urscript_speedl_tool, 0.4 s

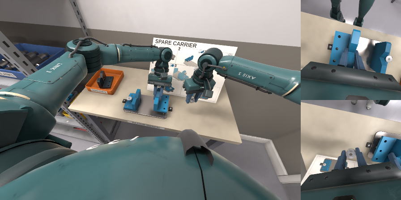R 197 406 327, 1 100 -1, -98 0 -18, 29. L 37 436 366, -10 90 -43, -98 -1 22, 18. Base. Head 18 51. Camera 516, 0 78 63, 100 0 0

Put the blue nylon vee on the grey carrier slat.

speedl(in_tool([0.000, 0.000, 0.000, 0.00, 0.00, 0.00]), a=5) # right
rq_move(255) # right
speedl(in_tool([-0.008, -0.001, 0.019, 0.00, 0.00, 0.00]), a=5) # left
rq_move(255) # left
set_base([0.000, 0.000, 0.000])
set_head([0.00, 0.00])
